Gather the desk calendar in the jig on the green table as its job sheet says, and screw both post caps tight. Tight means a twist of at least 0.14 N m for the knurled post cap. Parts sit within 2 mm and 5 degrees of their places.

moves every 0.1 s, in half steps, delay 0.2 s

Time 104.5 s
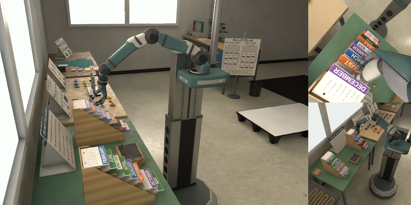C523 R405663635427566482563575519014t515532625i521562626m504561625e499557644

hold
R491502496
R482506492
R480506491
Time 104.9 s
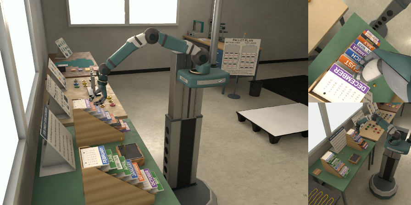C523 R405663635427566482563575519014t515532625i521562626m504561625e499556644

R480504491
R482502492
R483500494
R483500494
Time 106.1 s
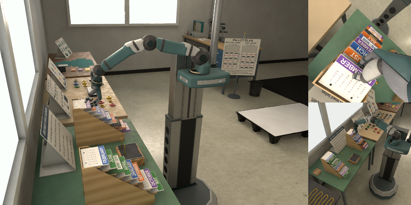C523 R397664632427566482563575520014t515533625i521562626m504561625e496566642

Rt500501499i500499499
Rt501510496i500493497m500498498
Rt502519493i499488495m500496497
R502500501499500502500t502524491i499485495m501494497
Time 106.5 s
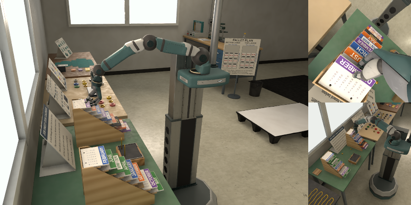C523 R397664632427565482563576520007t515535625i521558626m504557626e496566642

R507500503498500510500
R514502504498500519500i499486495
R519502507496500527500
R523500508496500529500
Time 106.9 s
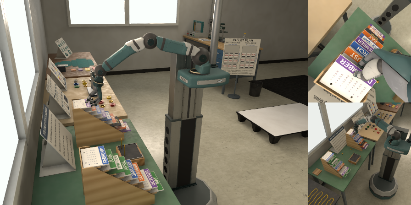C523 R398664632423561481558579519002t515538624i521556626m505556625e496564642

R524500509496502529500
R526502510497502531500
R526502510497500531500
R530502512497500530500
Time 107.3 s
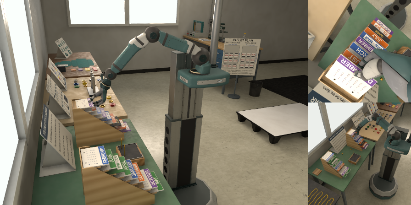C523 R402663633411541480539591516000t515540624i520555625m505556625e500554643

R543500516496502527500
R557500520496502522500
R570502525497504521500
R581506530498504519500
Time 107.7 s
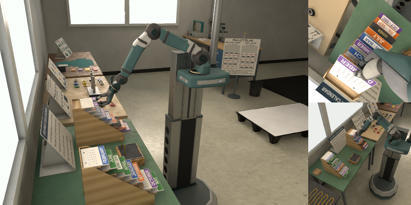C523 R410663636404521480519597513000t515541624i520555625m505555624e502550644

R591512533499504517500
R595524533500504515500
R592540534499506511500
R589552532500506504500
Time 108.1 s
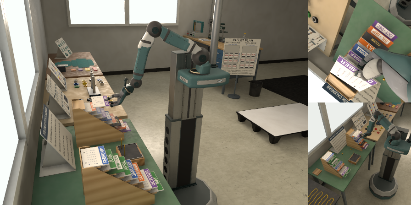C523 R428665643402508483506599512000t515540624i520554625m505555624e503547646

R587558531499506502500
R585560530500506500500
R585562530500506500500
R587562531500508500500
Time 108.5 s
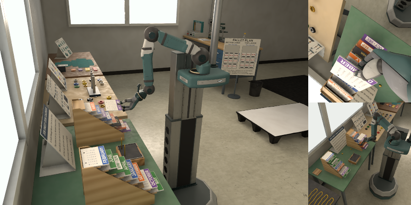C523 R446674649401505487503599511000t515540624i520554625m505555624e499555649

R586560533500508500500
R582558531500508500500
R568548520500506500500
R540528509
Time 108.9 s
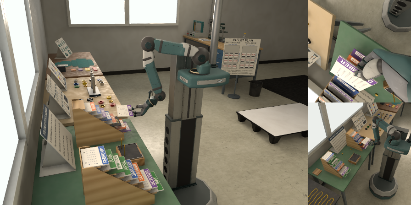C523 R467689657400505492504599511000t515540624i520554625m505555624e494571653

R514510502500502500500
hold
R500500500
hold
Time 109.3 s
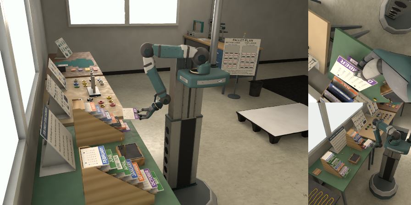C523 R474694659400505495504599511000t515540624i520554625m505555624e492581655

hold
R500500500t503518492 B506500500
B517500499
B530500498
B541500497
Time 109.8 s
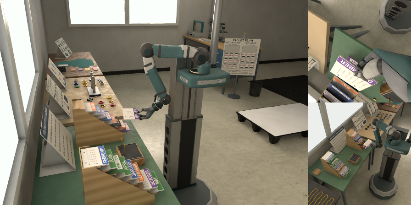C523 R474695658400505495504599510000t515540624i520554625m505555624e493581655

B550500496
B557500496
B562500496
B564500495
